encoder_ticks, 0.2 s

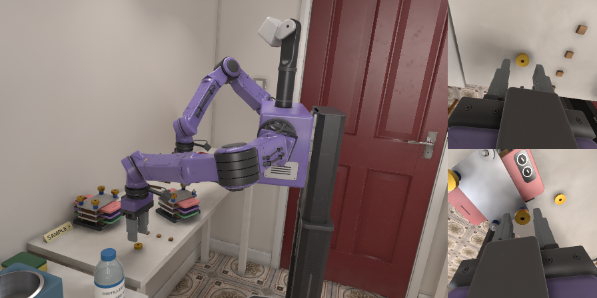R joints 135 -8 49 100 -23 -57 48, 396 62 110, 0 0 -100, 61 -79 0, 36. L joints 104 76 63 109 -65 -90 46, 455 369 53, 0 0 -100, -24 -97 0, 40. Torso joints 739. Base. Camera 123 1192 566, 11 -96 -27, -99 -13 6
3582,1957,2603,3187,1783,1398,2591,36,3230,2911,2760,3293,1310,1022,2566,40,739,0,0,2048

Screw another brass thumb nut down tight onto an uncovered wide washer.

3620,2003,2612,3217,1805,1365,2581,60,3230,2910,2760,3294,1310,1022,2567,40,739,0,0,2048
